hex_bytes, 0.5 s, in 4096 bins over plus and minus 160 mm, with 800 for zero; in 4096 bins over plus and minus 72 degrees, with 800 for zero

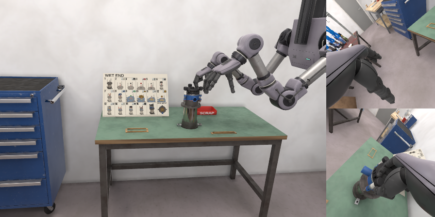R 267 366 1656, 0 100 1, -100 0 -9, 27, tips 15 25 124, 22 68 125, 5 68 126, -12 43 56, -28 40 51. L 245 240 1046, 0 100 0, 100 0 6, 96, tips 15 12 123, 26 -105 124, 5 -106 125, -16 -106 122, -40 -102 103. Base. Camera 653, 1 30 95, 100 -4 0

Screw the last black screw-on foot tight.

7F07F17FF7FF7FB257D0C8068687ED8027D98008007C17EE8037E78528057E883F800800800800800800000800800800800800800800800800800800800800800800800800800
